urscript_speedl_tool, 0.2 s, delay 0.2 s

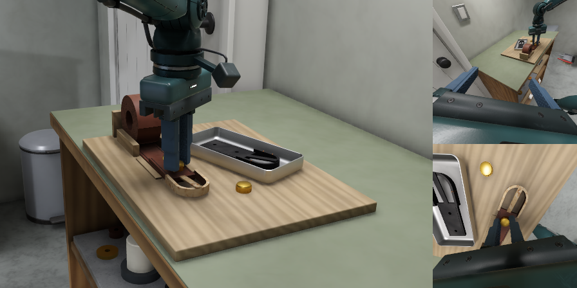R -44 286 701, 1 100 -1, -46 0 -89, 20. L -396 113 1092, 88 33 -33, -44 38 -81, 110. Base. Camera 329, 1 35 94, 100 -4 0

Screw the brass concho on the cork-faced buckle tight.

speedl(in_tool([0.001, 0.003, 0.000, -0.03, 0.00, 2.05]), a=5) # right
rq_move(233) # right
speedl(in_tool([0.000, 0.000, 0.000, 0.00, 0.00, 0.00]), a=5) # left
rq_move(0) # left
set_base([0.000, 0.000, 0.00])
